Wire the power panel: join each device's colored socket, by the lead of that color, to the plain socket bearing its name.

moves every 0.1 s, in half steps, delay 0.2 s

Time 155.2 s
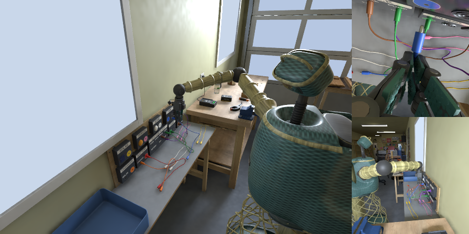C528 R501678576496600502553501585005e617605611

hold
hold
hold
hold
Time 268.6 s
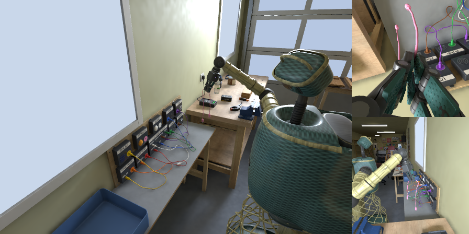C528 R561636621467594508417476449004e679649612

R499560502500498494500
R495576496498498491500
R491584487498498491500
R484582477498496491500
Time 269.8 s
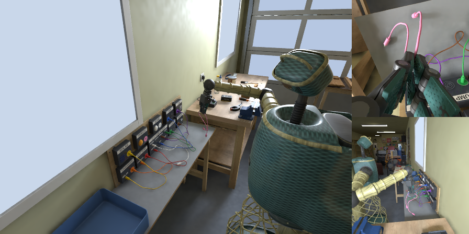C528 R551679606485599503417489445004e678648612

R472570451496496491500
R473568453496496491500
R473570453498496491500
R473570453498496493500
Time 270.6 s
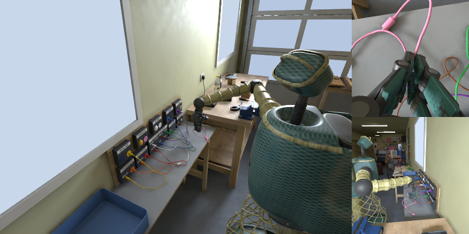C528 R539710585499600500420499440004e656632617

R489562478500498500500
R494542486
R498526493500500500522
R499510498
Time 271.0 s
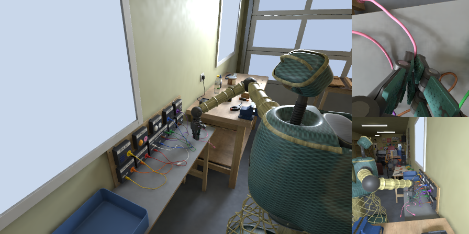C528 R536725579501600500421500439004e644628617

hold
hold
hold
hold
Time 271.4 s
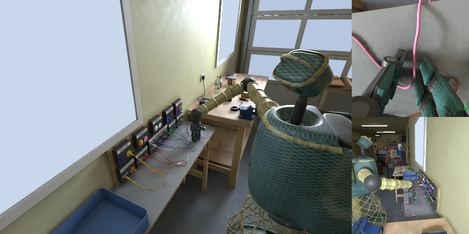C528 R536727579501600500420500439026e641627617

hold
R500500500
R501500502
R503500505
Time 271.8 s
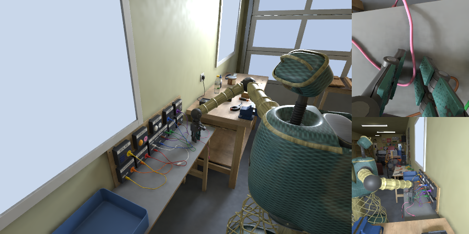C528 R536727579501600500420500439026e642627618

hold
hold
hold
hold
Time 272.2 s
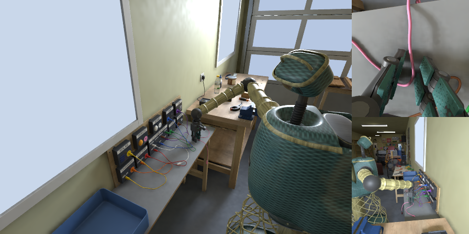C528 R536727580501600500420500439026e642628618

hold
hold
hold
hold
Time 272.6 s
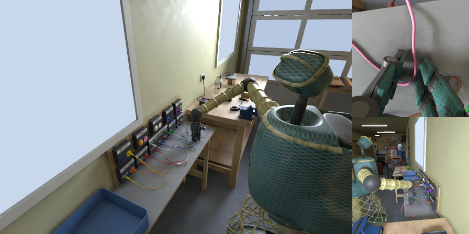C528 R536727580501600500420500439026e642628618

hold
hold
hold
hold
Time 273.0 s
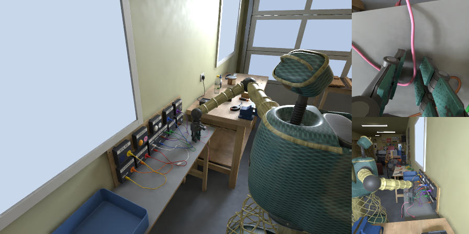C528 R536727580501600500420500439026e642628618

hold
hold
hold
hold
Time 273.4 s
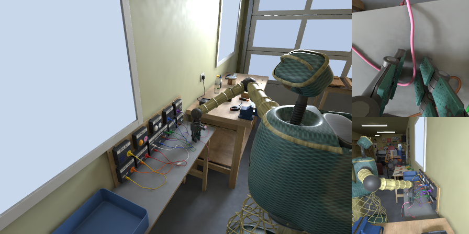C528 R536727580501600500420500439026e642628618

hold
hold
hold
hold
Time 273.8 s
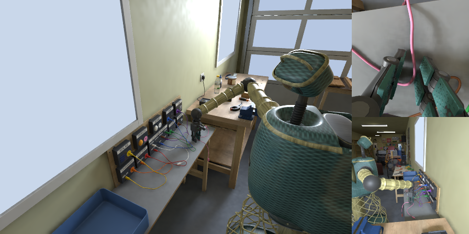C528 R536727580501600500420500439026e642628618

hold
hold
hold
hold
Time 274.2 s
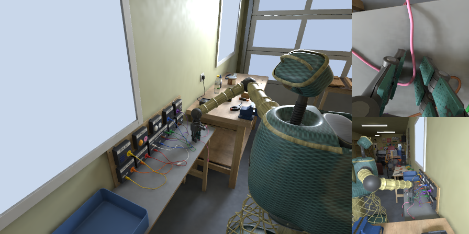C528 R536727580501600500420500439026e642628618

hold
hold
hold
hold
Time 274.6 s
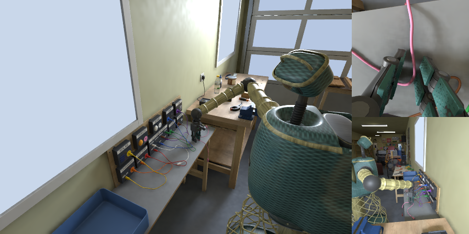C528 R536727580501600500420500439026e642628618

hold
hold
hold
hold
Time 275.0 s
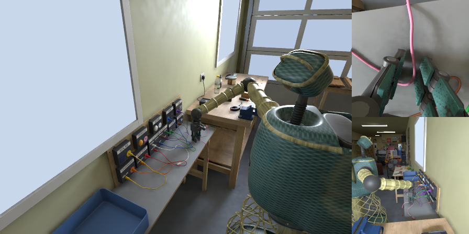C528 R536727580501600500420500439026e642628618

hold
hold
hold
hold
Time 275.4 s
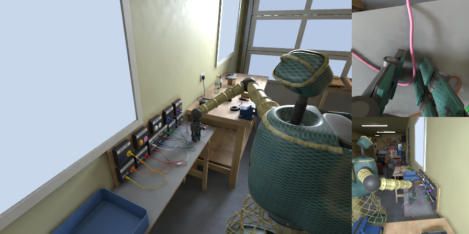C528 R536727580501600500420500439026e642628618

hold
hold
hold
hold
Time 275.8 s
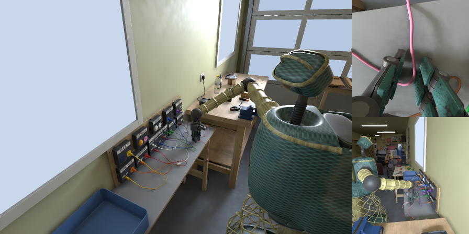C528 R536727580501600500420500439026e642628618

hold
R501504498
R501508498500500500474
hold
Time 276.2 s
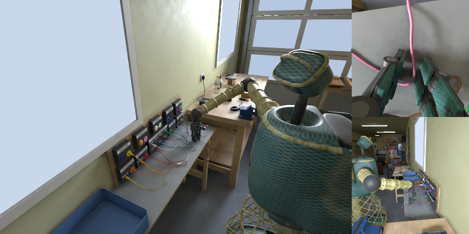C528 R536727580501600500420500439026e642628618

hold
hold
hold
hold
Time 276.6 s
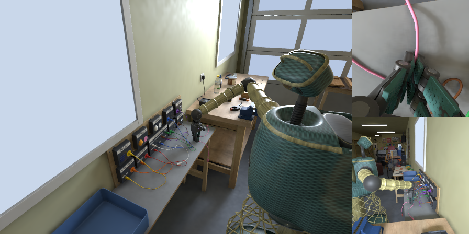C528 R536728580501600500420500439003e642628618

hold
hold
hold
hold
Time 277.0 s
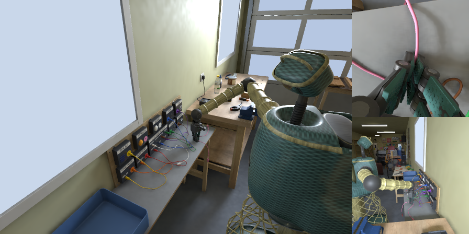C528 R536728580501600500420500439003e642628618

hold
hold
hold
hold
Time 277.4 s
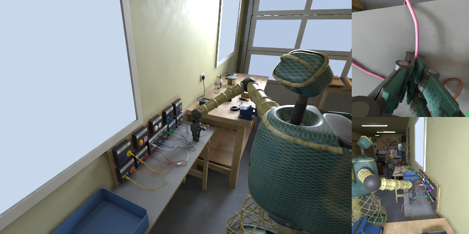C528 R536728580501600500420500439003e642628618

hold
R500492500
R498480501
R496462505499498502500
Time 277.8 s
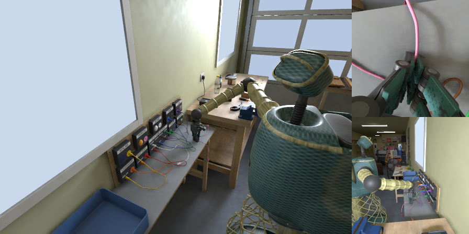C528 R536728580501600500420500439003e642628618

R495446509499496502500
R495434511500494500500e521502500
R494426515500492500500
R491424518501492502500
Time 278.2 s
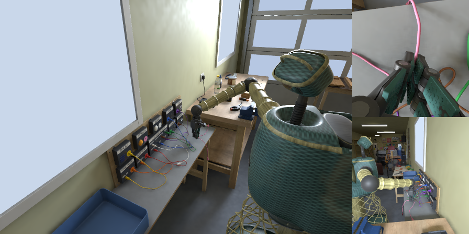C528 R536719581499600499422499438003e645627617

R491424518501492502500
R490426520501490502500
R490426522499488502500
R489426524499488504500
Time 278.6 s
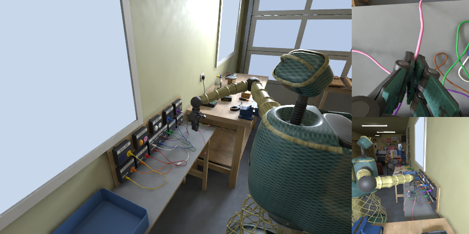C528 R534703585498600500426498433003e650627617

R489426526500488506500
R487426525500486506500
R486426521500484506500
R483426518500480508500
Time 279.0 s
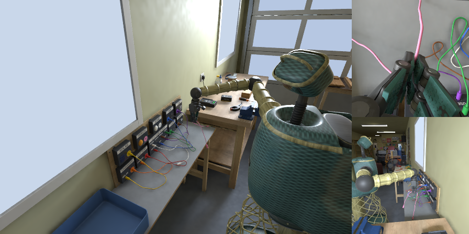C528 R532687591494600499432495427003e653626617

R479430509500478508500
R473454484500474506500
R467482456499472502500e461476500
R468512437501474496500
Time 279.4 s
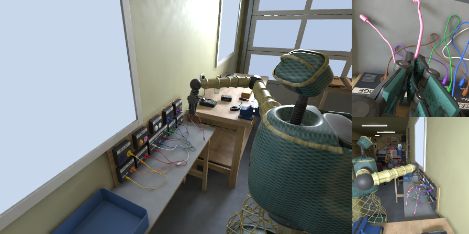C528 R528672594489599497445491417003e653623616

R471530432502480494500
R477538433501486496500
R480540436501488496500
R480544438501488496500
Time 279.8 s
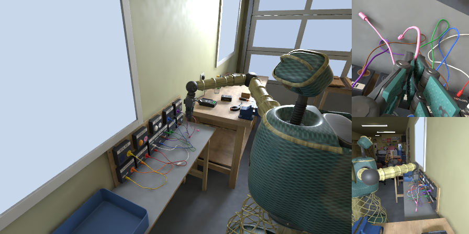C528 R521675581492600497460494409003e643617616

R478546438502488494500
R479546440502490494500
R481548441501490496500e440490492
R482550443501490496500e440496492
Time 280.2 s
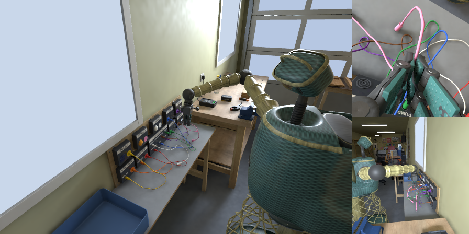C528 R517685568496600498467496406003e631611615

R482552445503492497500
R481554447502492499500
R485558448501492498500
R488560453501494498500
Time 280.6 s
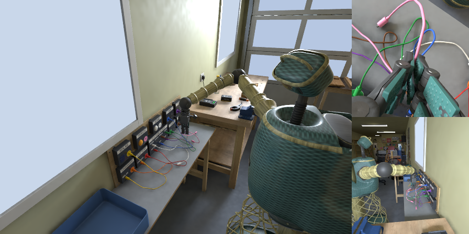C528 R513696556500600499474499403003e617609612

R490564462500494500500e451514491
R492562469e458520493
R494552478499496502500e470520496
R495536486e480512497
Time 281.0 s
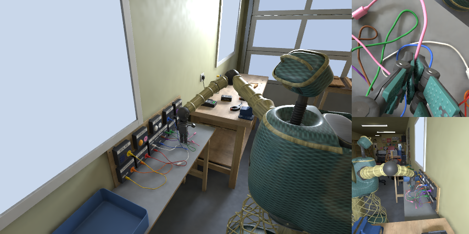C528 R510710547501600500479500402003e604609609

R498522491
R499510496
hold
hold
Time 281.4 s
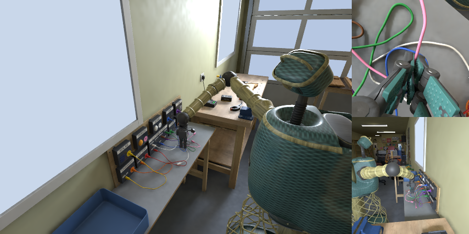C528 R509717545500600500480500402003e599612609

hold
hold
hold
hold
R500498500500500500519
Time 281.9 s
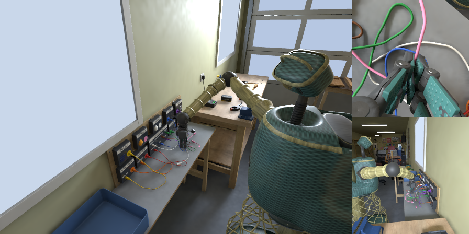C528 R509717545500600500480500402003e599612608

hold
hold
R501500498
R501490498
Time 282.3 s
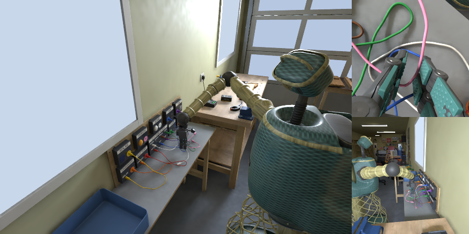C528 R509717545500600500480500402022e599612609

R501470498
R500442500
R498416499e523474500
R508400500501512498500e534472503
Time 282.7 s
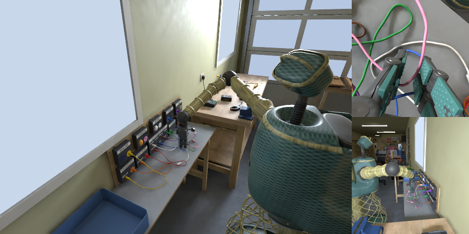C528 R509713545500600500480500402022e600611609

R523396506501534498500e550470506
R539404517500560500500e570478511
R555422528501580498500
R548452528501570498500
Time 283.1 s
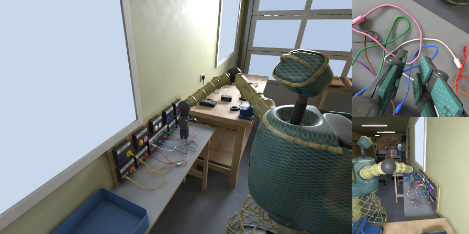C528 R512692546500600500464500407022e608605609

R525478515501538498500
hold
hold
hold
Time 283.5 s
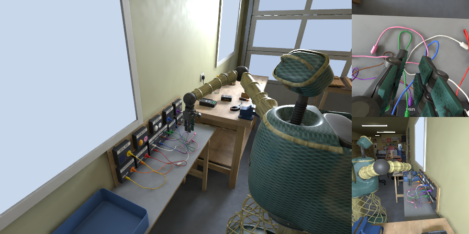C528 R520683550500600499431500428022e621603611

R504504509500508500534
R505508520500518500500
R511508534500532500500
R516508546500548500500e540526511
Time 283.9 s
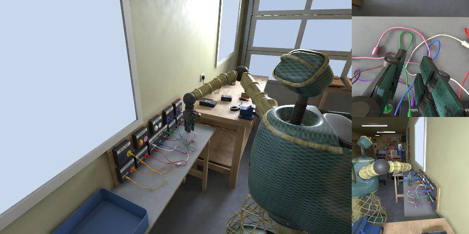C528 R521684552500600500428500431034e621603612

R524508554500560500500e551530512
R528508556498568499500e555530511
R530508550500572500500e555534511
R530508543501572498500
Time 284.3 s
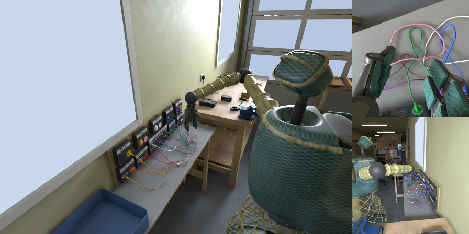C528 R525686562500600499408500462056e630608614

R531508538501570498500
R530506533500570500500
R530506525500570500500
R530506521500572500500
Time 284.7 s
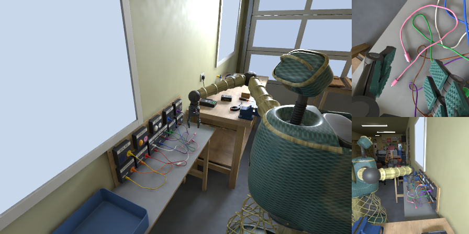C528 R531688571499600498401500514056e641615616

R527508516501570498500
R525510513501570498500
R523510508500572500500
R519510505500572500500
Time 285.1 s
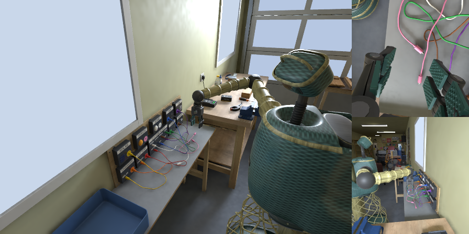C528 R537690576498600498422500562056e651621616

R516512502500570500500e518528501
R513516499500570500500e516520500
R507520496500570500500e510510501
R504520493500572500500
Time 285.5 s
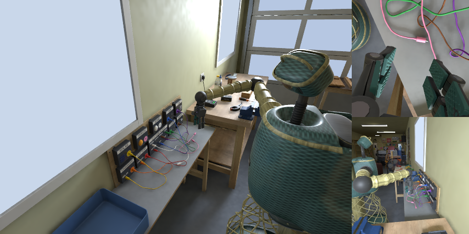C528 R541692577497600499465500594056e656627616

R499524489500572500500
R495530486500572500500
R491534481502570501500
R487538478502570501500
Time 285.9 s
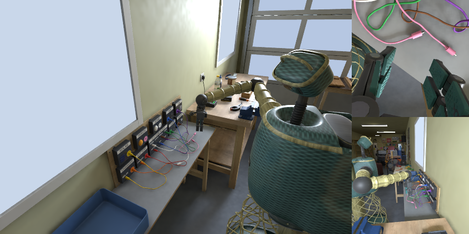C528 R542698576496600501517500599056e657628616

R484540477500572500500
R480544476499572502500e456486502
R479544480501564502500e454488502
R481542485502554501500
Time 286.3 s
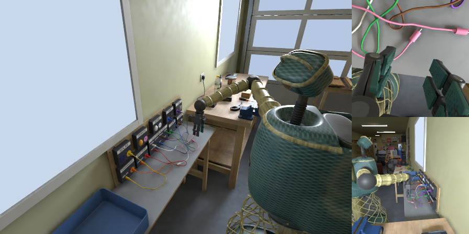C528 R539706571497600503564500576056e649623617

R488534492500534500500
R495526496499514502500
R501514498499504502500
hold
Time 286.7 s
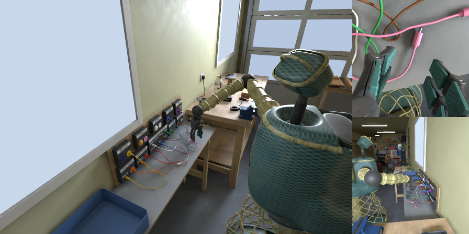C528 R535715569498600505586499551056e640620617

hold
hold
hold
R502516501500500500462
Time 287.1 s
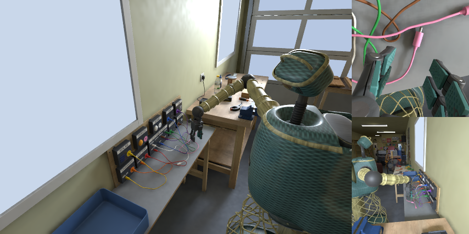C528 R535716569497600504586500551056e639620617

R502532501
R502540501
R502538501500498500500
R502530499
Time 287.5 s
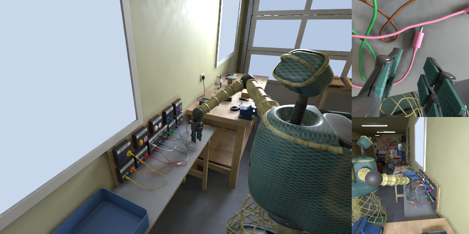C528 R536720569497600504586500551025e638621617

R501520498
R500514500
R500510500
R500506500
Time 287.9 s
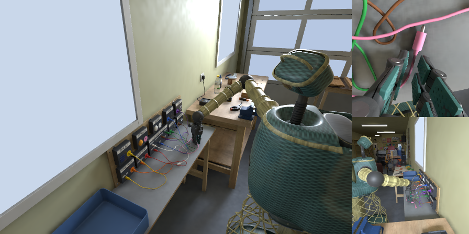C528 R536726569498600504586500551018e636621617

hold
hold
R501498498500500500482
hold
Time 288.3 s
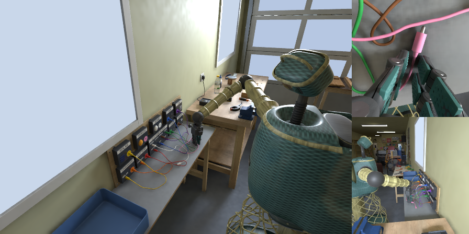C528 R536728569497600504586500551018e635622617

hold
hold
hold
hold
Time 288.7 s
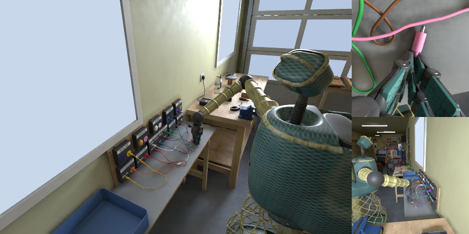C528 R536728569497600504586500551005e635622617

R501486498500498500500
R502470499500496500500
R504444499500494500500e529500500
R508420502500490500500e540502499
R509398505500486500500e546500498
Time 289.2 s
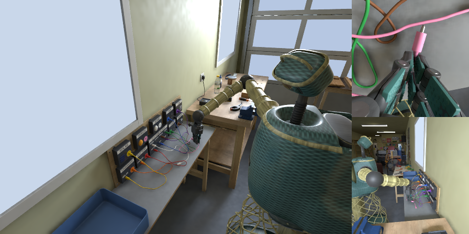C528 R536723569497600504585500553005e637621617

R509388505501484498500e542500499
R507384506501482498500e534494497
R506382508501480498500e528490495
R504382509501480498500e520484495
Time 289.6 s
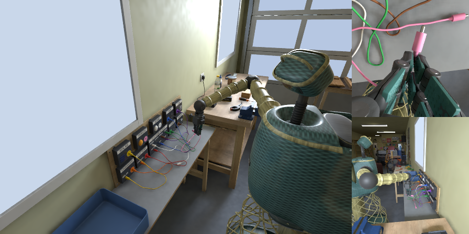C528 R538701570497600504579501561005e647622617

R500382508501480498500e509480496
R489384501501478498500
R479388492500476500500
R466394480500476500500
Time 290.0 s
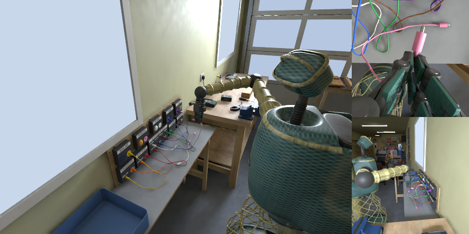C528 R539676572496600503569500572005e652620616

R455406467500476500500
R439428450502478501500
R429456435500482500500e413422476
R421482424500488500500e402432473
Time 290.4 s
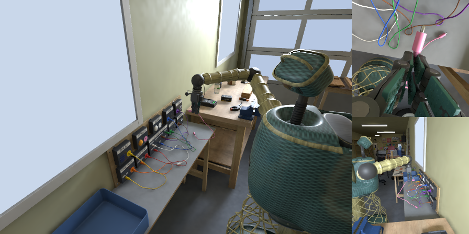C528 R531655567496600502555500584005e645607614

R421506418500494500500e398440470
R423526419e401452469
R425538419e399464466
R429554426
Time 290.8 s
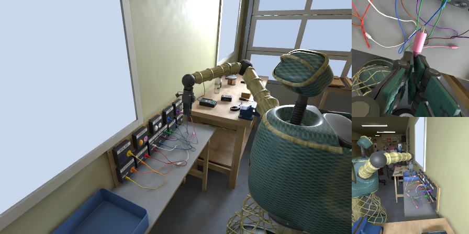C528 R515653551497600503548499587005e625591608

R433570436
R440586454e415508477
R446598469497500503500e427526486
R453608483492500506500e444544499
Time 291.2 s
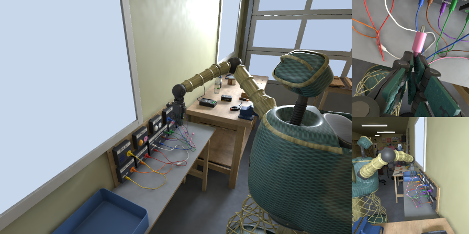C528 R499665536497600503548499588005e603584599

R456608494485500510500e466556511
R461604508472502517500e504582536
R462596518460502526500e537604554
R461580529457504528500e546604552
